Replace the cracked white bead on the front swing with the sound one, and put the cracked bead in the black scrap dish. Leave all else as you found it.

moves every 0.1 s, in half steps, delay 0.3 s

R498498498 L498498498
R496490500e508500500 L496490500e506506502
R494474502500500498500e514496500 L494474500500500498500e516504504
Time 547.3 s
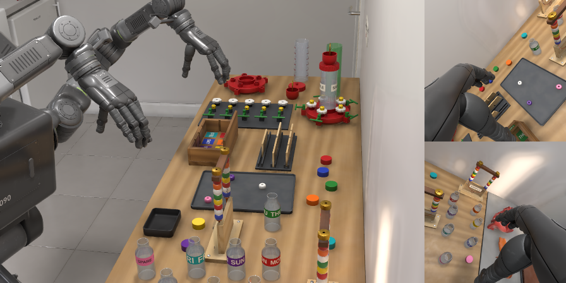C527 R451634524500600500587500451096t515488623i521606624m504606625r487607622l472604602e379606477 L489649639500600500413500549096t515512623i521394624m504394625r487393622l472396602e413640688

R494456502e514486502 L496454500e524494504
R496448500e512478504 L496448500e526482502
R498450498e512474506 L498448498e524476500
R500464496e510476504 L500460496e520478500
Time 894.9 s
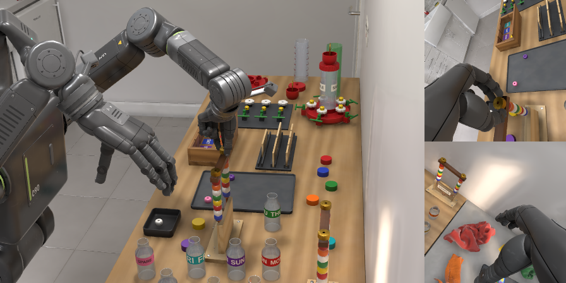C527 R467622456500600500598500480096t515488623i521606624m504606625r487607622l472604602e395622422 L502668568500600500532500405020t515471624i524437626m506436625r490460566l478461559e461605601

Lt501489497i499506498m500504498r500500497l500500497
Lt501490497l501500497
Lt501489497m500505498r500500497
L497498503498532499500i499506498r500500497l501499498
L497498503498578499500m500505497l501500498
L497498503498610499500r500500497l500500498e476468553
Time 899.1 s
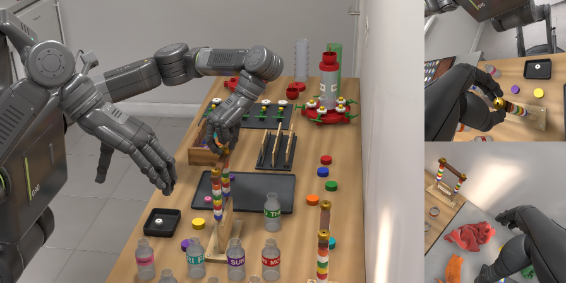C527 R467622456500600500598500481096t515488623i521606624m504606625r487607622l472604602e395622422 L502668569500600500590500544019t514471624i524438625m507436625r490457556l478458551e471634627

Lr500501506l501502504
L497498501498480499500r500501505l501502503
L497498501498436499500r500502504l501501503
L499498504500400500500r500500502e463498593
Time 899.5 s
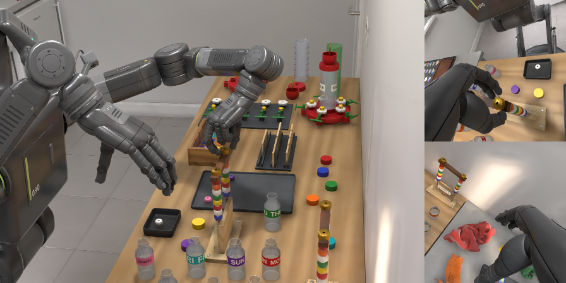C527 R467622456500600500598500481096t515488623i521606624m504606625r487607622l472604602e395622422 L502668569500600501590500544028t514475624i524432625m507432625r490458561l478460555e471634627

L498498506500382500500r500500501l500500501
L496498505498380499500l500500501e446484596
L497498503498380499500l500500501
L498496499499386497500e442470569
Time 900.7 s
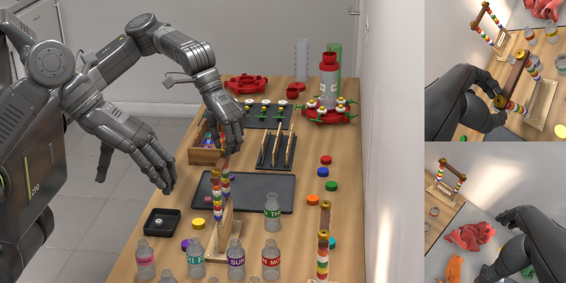C527 R467622457500600500598500481096t515488623i521606624m504606625r487607622l472604602e395622422 L502668570500600501437499577028t515475624i524432625m507431625r490460566l478461559e449622657

L500498500500386500500
L500496500501382498500e522444387
L500498500500378500500
L498498499500378500500e522472381
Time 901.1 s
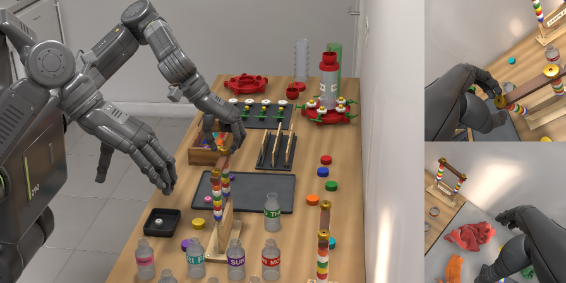C527 R466622457500600500598500480096t515488623i521606624m504606625r487607622l472604602e395622422 L501668570499600500400499510028t515475624i524432625m507431625r490460566l478461559e450610646

L498500499499380502500e520486387
L498498499500380500500e516492394
L497498501500382500500
L499500502500384500500
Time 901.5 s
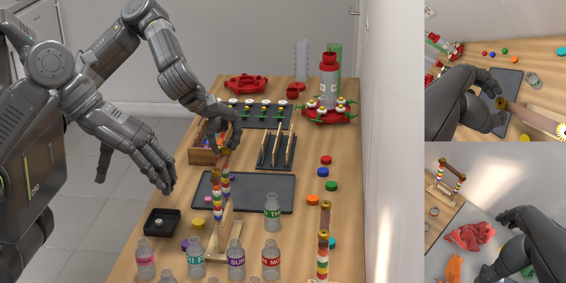C527 R466622456500600500598500480096t515488623i521606624m504606625r487607622l472604602e395622422 L502668569500600499426499433028t515475624i524432625m507431625r490460566l478461559e455601625

L499500504499390502500e522530444
L499498502499426502500
L499498502500472500500
L497498503
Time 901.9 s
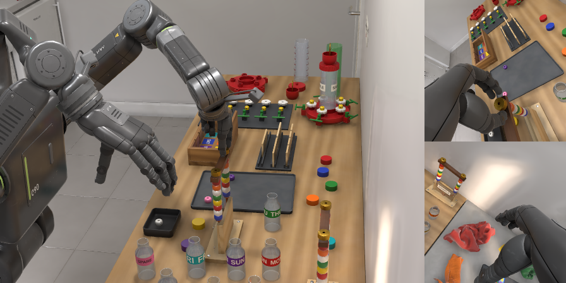C527 R466622456500600500598500480096t515488623i521606624m504606625r487607622l472604602e395622422 L502668569500600500500500400028t515475624i524432625m507431625r490460566l478461559e459602607

hold
hold
L500498500t500496500i500505500m500505500
L501498498
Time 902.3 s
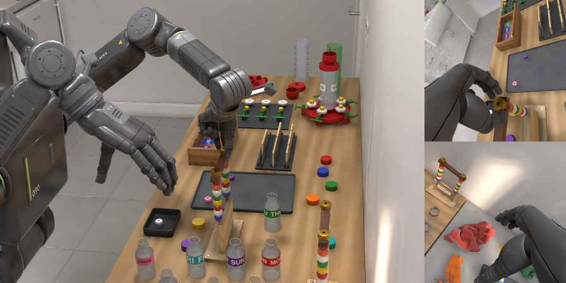C527 R467622456500600500598500481096t515488623i521606624m504606625r487607622l472604602e395622422 L502668569500600500532500405028t515475624i524432625m507431625r490460566l478461559e461605602

L501496498t500496500i500505500m500505500
Lt500496500i500505500m500506500
Li500505500
Lt500497500i500505500m500500499
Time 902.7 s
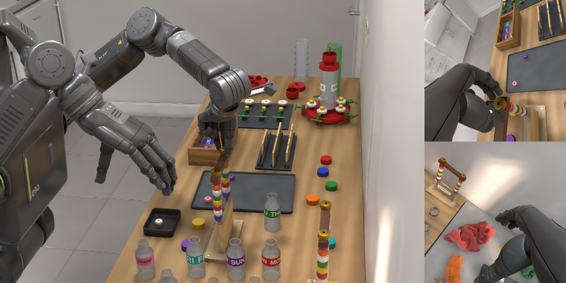C527 R467622456500600500598500480096t515488623i521606624m504606625r487607622l472604602e395622422 L502668569500600500532500405022t515472624i524435625m507435625r490460566l478461559e461605602

Lt500497499i499501499m499503498
Lt501490497i499504498m499506497r500500498l501499498
Lt501488497r500500497
L497498501500508500500t501489497i499505498l501499497
L497498503500546500500i499505498m500506498r500500497
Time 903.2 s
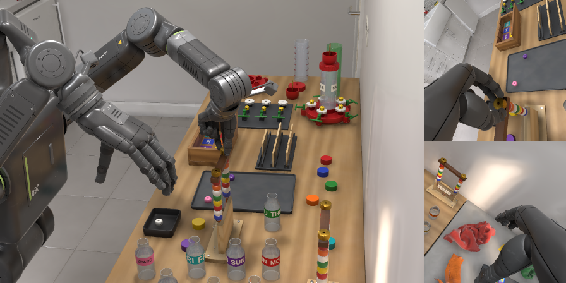C527 R466622456500600500598500481096t515488623i521606624m504606625r487607622l472604602e395622422 L502668568500600500532500405017t515470625i524440626m507438626r490460566l478461559e461605602

L497498503500588500500i499506498r500500497l500500498
L496498505500612500500l500500498e477470558
L497498503500618500500t500488496m500506498r500500497l500500498
L497498503498620499500t500486496i499507498m500507498l500499498
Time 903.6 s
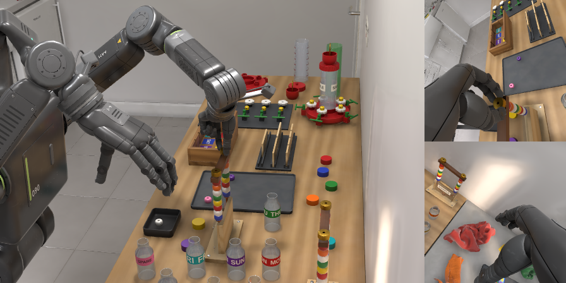C527 R467622456500600500598500481096t515488623i521606624m504606625r487607622l472604602e395622422 L502668568500600500512500401014t516468624i524439625m506439625r490460562l479460556e460604603

L499498504498618499500t500484495i498508498m500508497r500499497l500499498e477500598
L498498506500618500500l500499498
L497500503500618500500r500499498e478528613
L497498503500616500500r500499498l500499499
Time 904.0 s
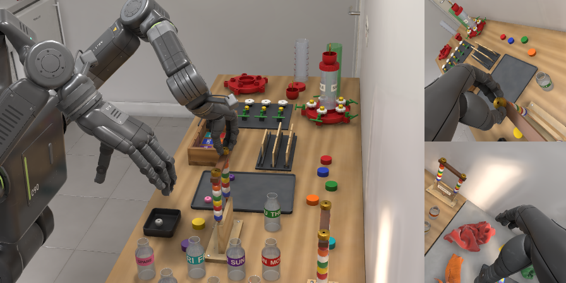C527 R466622456500600500598500481096t515488623i521606624m504606625r487607622l472604602e395622422 L502668568499600500443500418014t516468624i524439625m506439625r490460560l479460553e456599617

L497498503500616500500e480556607
L498500506500610500500
L501500504497604501500t499485495r500499499
L501500504497598501500
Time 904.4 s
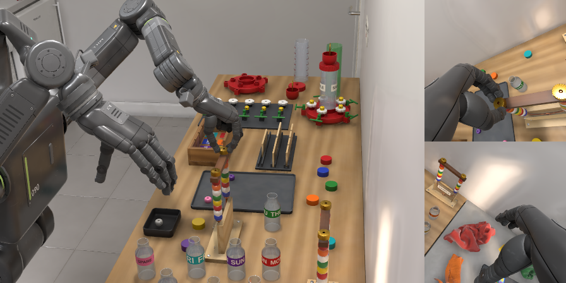C527 R466622456500600500598500481096t515488623i521606624m504606625r487607622l472604602e395622422 L501668569500600501400500497014t516468624i523439625m507440625r490458557l478458551e451605639

L501500504499596502500
L501498504500594500500
L501498503500594500500
L499500502499594502500
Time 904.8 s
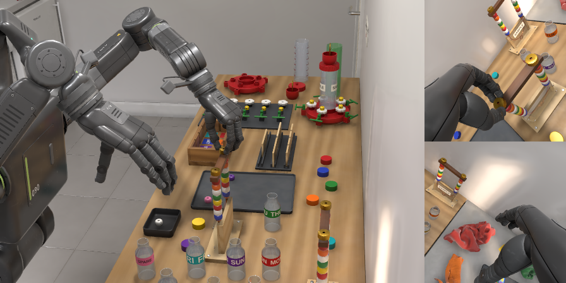C527 R466622457500600500598500481096t515488623i521606624m504606625r487607622l472604602e395622422 L501668569500600500419499558014t516468624i523439625m507440625r490458556l478458551e449618655

L499500502499602502500e540536469
L499498502500612500500
L500498500500616500500e555522428
L498498499500620500500
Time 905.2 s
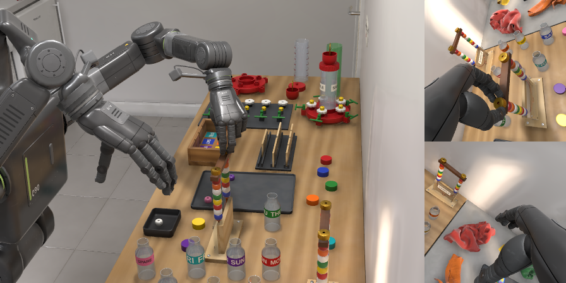C527 R467622457500600500598500480096t515488623i521606624m504606625r487607622l472604602e395622422 L502668570500600501471499596014t515468624i523439625m507439625r490457556l478458551e453628656

L498498499500618500500e552506399
L497498501500620500500
L497498501500592500500
L497498501502548501500
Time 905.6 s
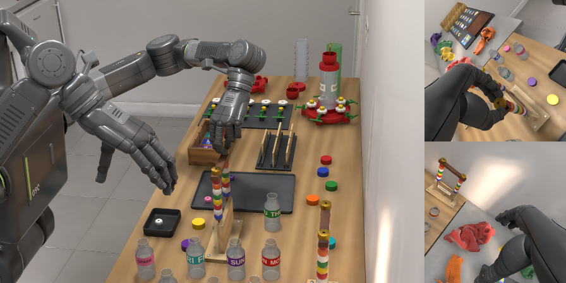C527 R467622457500600500598500481096t515488623i521606624m504606625r487607622l472604602e395622422 L502668570500600500557500582014t515468624i523439625m507439625r490457556l478458551e464633643

hold
hold
hold
Lt499488497i500506498m499506498
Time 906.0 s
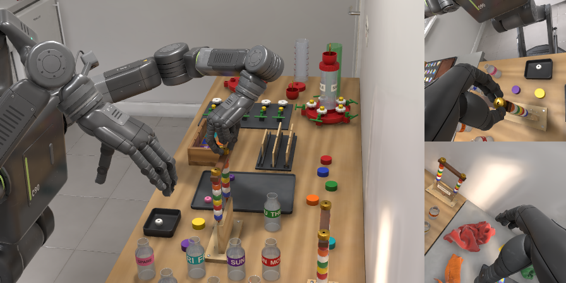C527 R467622456500600500598500481096t515488623i521606624m504606625r487607622l472604602e395622422 L502668569500600500590500543014t515468624i523439625m507439625r490457556l478458551e471634627

Lt500496499i500502499m500502499
Lt500501500i500499500m500499500
L497498501t500501500i499498500
Lt500502500i499498500m500498500
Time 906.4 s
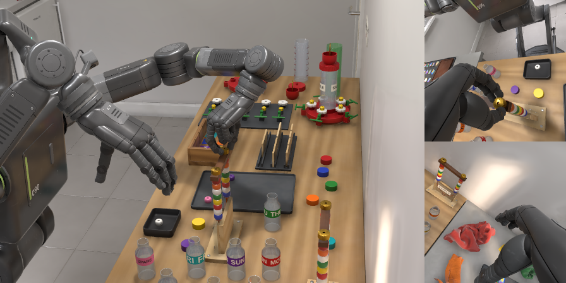C527 R466622456500600500598500480096t515488623i521606624m504606625r487607622l472604602e395622422 L502668570500600500590500543014t515469624i524440625m506439626r490457556l478458551e471634626

Lt500502500i500498500m500498500
Lt500505500i500494500m500493500r500501501l500501501
Lr500503503l500500503
Li500496500r500502506l500501504
Lt500501500
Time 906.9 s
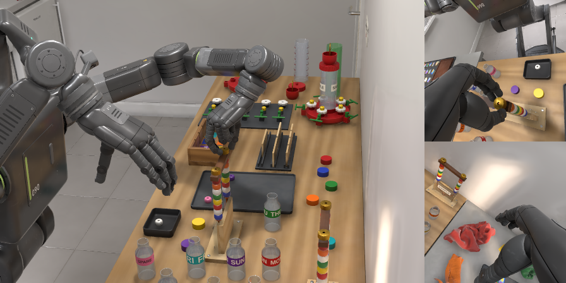C527 R467622456500600500598500481096t515488623i521606624m504606625r487607622l472604602e395622422 L502668569500600501590500543020t515472624i523436625m507436626r490457556l478458551e471634626

L497498501498492499500r500500503l501502505e498494508
L499498502498454499500r500500502l501502503e486494542
L499498504501410498500r500500502l501501503
L498498506500386500500r500500502e458496604
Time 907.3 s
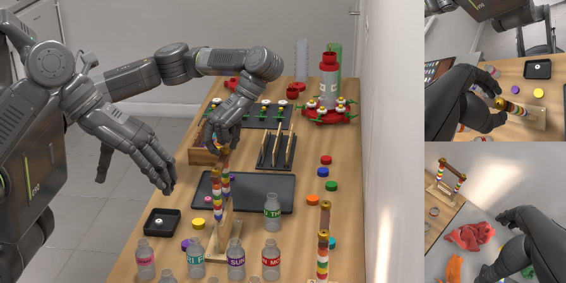C527 R467622456500600500598500481096t515488623i521606624m504606625r487607622l472604602e395622422 L502668569500600500590500543029t515475624i523431625m507431626r490460561l478459555e471634626

L496498505498380499500r500500502
L497496503498380499500r500500502l500500501e441482592
L496498501498382499500
L496498499498390499500e444462555
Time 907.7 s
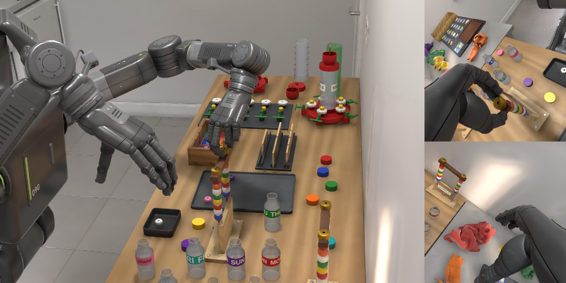C527 R467622457500600500598500481096t515488623i521606624m504606625r487607622l472604602e395622422 L502668570500600501549499587029t515475624i523431625m507431626r490460564l479461559e466633640

L496496499499398497500
L498496499498404499500e461446517
L496496499498408499500
L496498499500408500500
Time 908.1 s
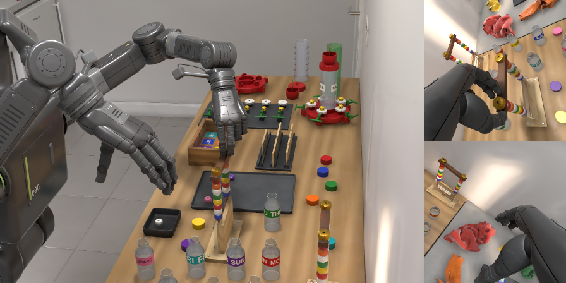C527 R467622457500600500598500481096t515488623i521606624m504606625r487607622l472604602e395622422 L502668570500600501472499596029t515475624i523431625m507431626r490460565l479461560e454628655

L498500499500406500500
L500498500500402500500
L500496500500396500500
L498496499500388500500
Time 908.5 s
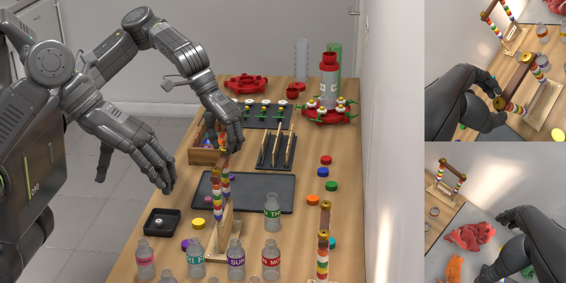C527 R466622457500600500598500481096t515488623i521606624m504606625r487607622l472604602e395622422 L501668570499600501420499559029t515475624i523431625m507431626r490460566l479461560e448617656

L498498499501382498500e518440392
L498498499501382498500
L501498498500382500500e520466380
L500500500499380502500
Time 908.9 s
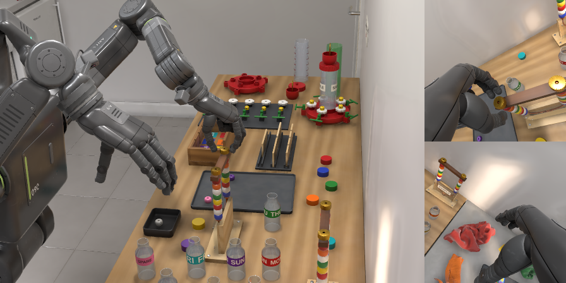C527 R466622457500600500598500481096t515488623i521606624m504606625r487607622l472604602e395622422 L501668570499600500400499499029t515475624i523431625m507431626r490460566l479461560e450606643

L497500501499378502500
L497498501500380500500e525510405
L499498502500382500500
L499498502500382500500
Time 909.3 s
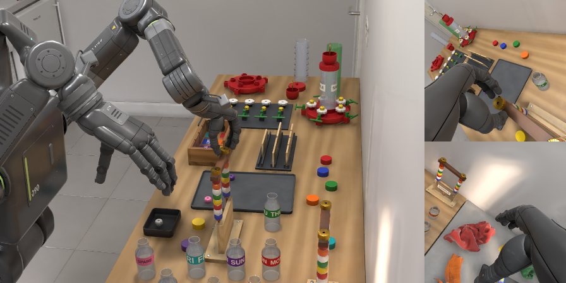C527 R466622456500600500598500480096t515488623i521606624m504606625r487607622l472604602e395622422 L502668569500600499442500419029t515475624i523431625m507431626r490460566l479461560e454599621

L497500501499408502500
L499500502500452500500e510514476
L497498503500486500500
hold
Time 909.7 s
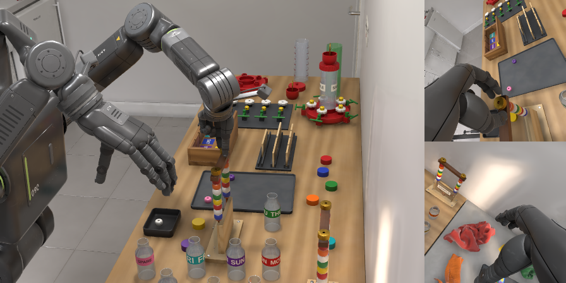C527 R466622456500600500598500481096t515488623i521606624m504606625r487607622l472604602e395622422 L502668569500600500520500402029t515475624i523431625m507431626r490460566l479461560e459603605

hold
Lt500497500i500503500m500504500
L501500503t500495500i500505500m500506500
Lm500506500
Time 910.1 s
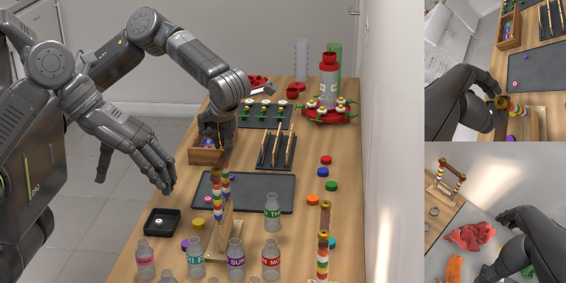C527 R466622456500600500598500481096t515488623i521606624m504606625r487607622l472604602e395622422 L502668569500600500532500405029t515475624i523431625m507431626r490460566l479461560e461604602

Lt500496500i500505500m500506500
Lt500496500i500505500m500506500
L499498504t500496500i500505500m500506499
Lt500499500i500501500m500502499
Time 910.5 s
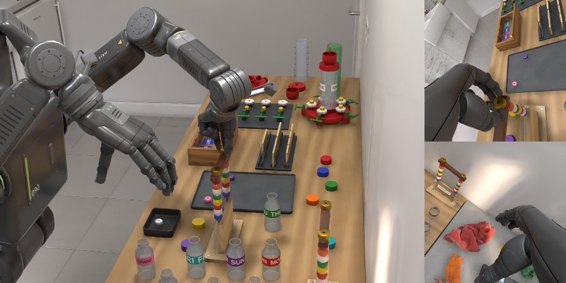C527 R467622456500600500598500480096t515488623i521606624m504606625r487607622l472604602e395622422 L502668569500600500532500405020t515471624i523436625m507437626r490460566l479461560e461604602

Lt500492498i500503499m500504498r500500499l500500499
L499500502t501485495i499506498m499506497r500500497l501500497
Lt502482494i499508497m499508496
L499498502500508500500r500500497l501499497
L497498503500542500500t501483495i499509497m500510496r500500497l501500497
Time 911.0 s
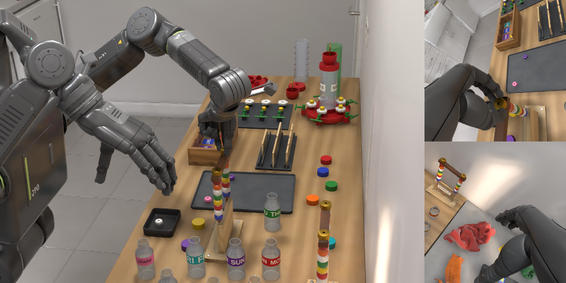C527 R466622456500600500598500481096t515488623i521606624m504606625r487607622l472604602e395622422 L502668569500600500532500405016t515470625i524439626m507440626r490460565l479461559e461604602

L497498503500580500500
L497498503500604500500i498509497r500500497l500500498e476470549
L497498503500606500500
L497498503500606500500t501482494m499509496r500499497l500500498
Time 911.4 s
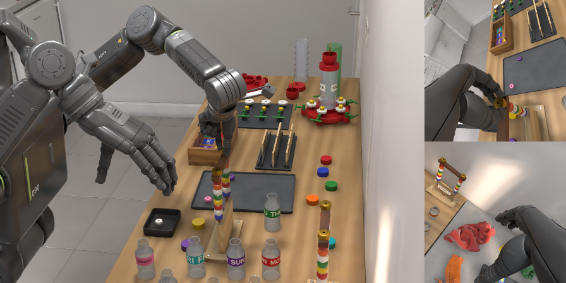C527 R467622456500600500598500481096t515488623i521606624m504606625r487607622l472604602e395622422 L502668569500600500514500401014t516469624i524439625m506440625r490460561l479461555e460604603

L497498501498606499500e479494584
L497498501498606499500l500499498
L497498503500608500500
L497498503500606500500r499499499e481532603
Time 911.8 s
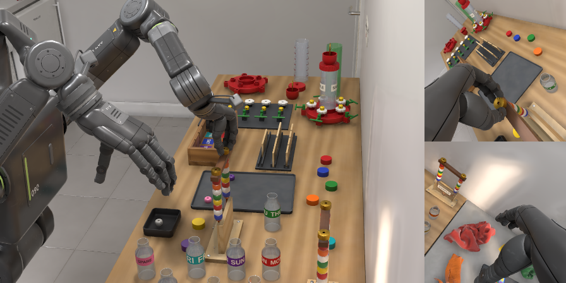C527 R466622456500600500598500481096t515488623i521606624m504606625r487607622l472604602e395622422 L502668569500600500442500418014t516469624i524440625m506441625r491460558l479460553e456599616

L497498503500606500500
L497498503500606500500r499498499l500499499e481552597
L499498504500606500500
L499498504499600502500
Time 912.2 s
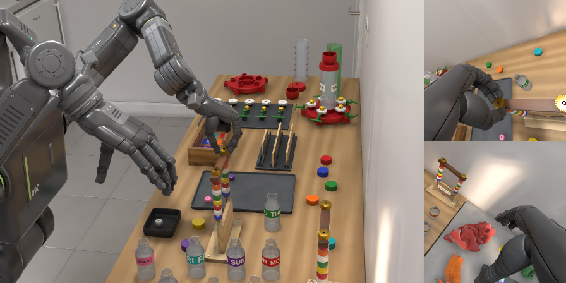C527 R467622456500600500598500481096t515488623i521606624m504606625r487607622l472604602e395622422 L502668569500600500404500472014t516469624i523440625m506441625r490459557l479459552e452603635

L501498504499596502500
L501498503499594502500e509568537
L501498503497596501500e527588519
L499498502497598501500e537586502
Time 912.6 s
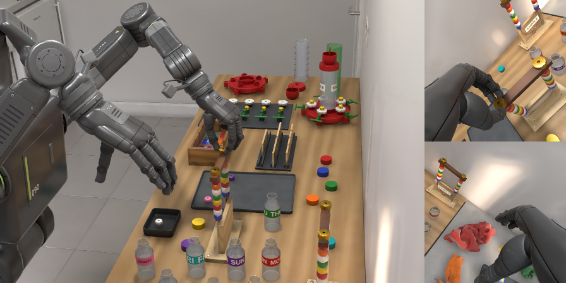C527 R466622457500600500598500481096t515488623i521606624m504606625r487607622l472604602e395622422 L501668569500600501414499551014t516469624i523439625m506441625r490457556l478458551e449614653

L499498504500602500500
L497498501500584500500t499482494m500508497
L497498501498546499500
hold
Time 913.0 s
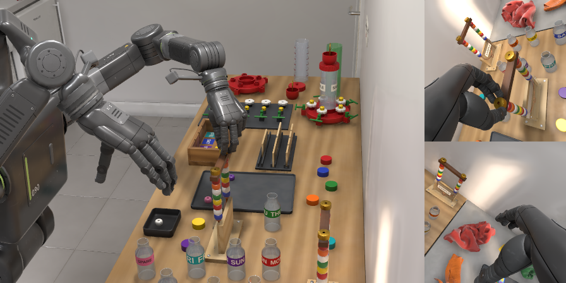C527 R467622456500600500598500480096t515488623i521606624m504606625r487607622l472604602e395622422 L502668570500600501457499590014t516469624i523439625m506441625r490457556l478458551e453630657

L497496501500502500500
hold
hold
Lt497483494i498511496m500507497
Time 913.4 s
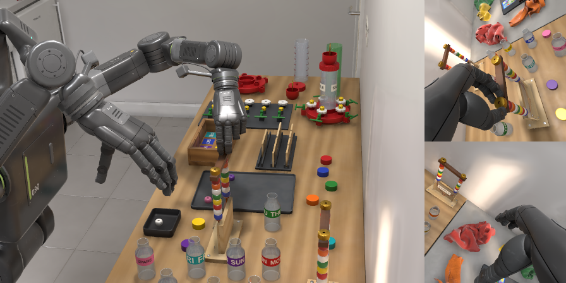C527 R467622456500600500598500481096t515488623i521606624m504606625r487607622l472604602e395622422 L502668570500600500493500600014t517469624i524438626m506441625r490457556l478458551e457635654

hold
Lt498490497i499506498m500504498
Lt502499500i500501500m500501500
Lt502501500i500499500m500499500
L497498501t501502500i500498500m500498500
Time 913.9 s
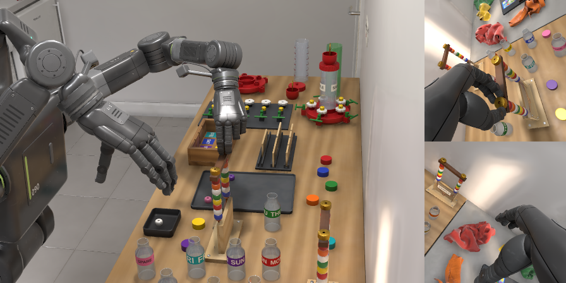C527 R467622456500600500598500481096t515488623i521606624m504606625r487607622l472604602e395622422 L502668570500600500493500600013t515468624i523438625m506441626r490457556l478458551e457634654

Lt501502500i500498500m500498500
Lt500502500i500498500m500497500
Lt500505500i500495500m500491500r500502502l500501501
Lt499504500r500502506l500502505
Lm500495500r500500505l500501504
Lr500500503l501502504
